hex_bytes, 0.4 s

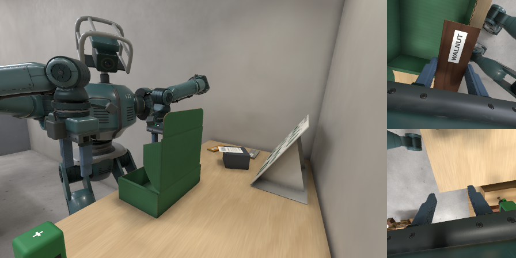R -262 193 385, -3 100 2, 89 3 -46, 60. L -112 244 659, 0 100 1, -87 -1 49, 51. Base. Camera 360, 1 22 97, 100 -6 0

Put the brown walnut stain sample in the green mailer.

800800800800800800748A3C62E85C80080080091F800800800
